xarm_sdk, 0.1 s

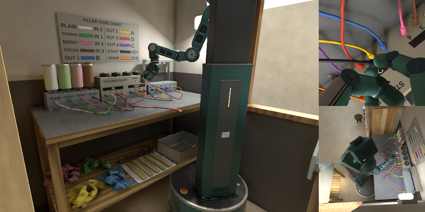R 275 407 137, 30 49 -82, 43 69 58, 19, tips 0 29 106, 10 6 149, -11 6 149. Base. Camera -1029 522 298, 95 -17 -25, -17 -99 1
arm.set_servo_cartesian([275.2, 406.9, 137.4, 144.9, -0.2, 148.1])
arm.set_gripper_position(112)
arm.move_thumb(0.0, 29.3, 106.1)
arm.move_index(10.2, 5.9, 149.1)
arm.move_middle(-11.2, 6.5, 149.5)
base.move(0.0, 0.0, 0.0)

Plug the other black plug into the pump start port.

arm.set_servo_cartesian([311.2, 424.2, 150.6, 145.6, -0.3, 133.6])
arm.set_gripper_position(111)
arm.move_thumb(0.0, 29.3, 106.0)
arm.move_index(-10.7, -6.1, 132.3)
arm.move_middle(10.7, -6.5, 132.7)
base.move(0.3, 0.0, 0.0)
